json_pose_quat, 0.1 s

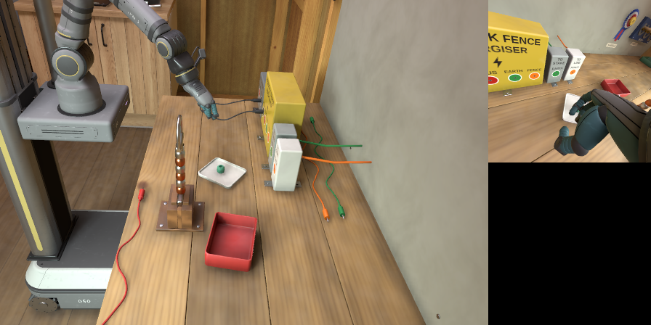R 479 -181 130, 16 34 -93, 57 -80 -20, 14, tips 14 20 91, 14 58 92, 6 37 62. Base. Camera 487 -1123 644, 9 81 -58, 100 -6 8
{"arm": {"position": [0.479, -0.181, 0.130], "rotation": [0.145, -0.940, -0.283, -0.127], "gripper": 0.014, "thumb": [0.014, 0.020, 0.091], "index": [0.014, 0.058, 0.092], "middle": [0.006, 0.037, 0.062]}, "base": [0.000, 0.000, 0.000]}

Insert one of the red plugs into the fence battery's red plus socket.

{"arm": {"position": [0.431, -0.255, 0.131], "rotation": [0.192, -0.893, -0.390, -0.117], "middle": [0.006, 0.037, 0.061]}}
